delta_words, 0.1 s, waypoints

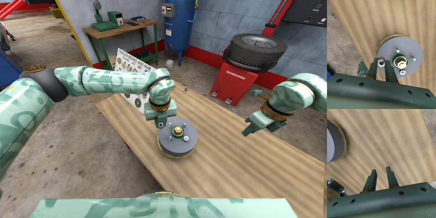R 345 395 213, 0 100 0, 93 0 36, 27. L -12 401 252, 0 100 0, 98 0 20, 20. Base. Head 0 50. Camera 584, 0 77 64, 100 0 0

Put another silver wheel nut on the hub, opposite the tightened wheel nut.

R away 1 tipaway 0 L right 34 down 1 away 34 ccw 20 close 20 B500500500 E501499
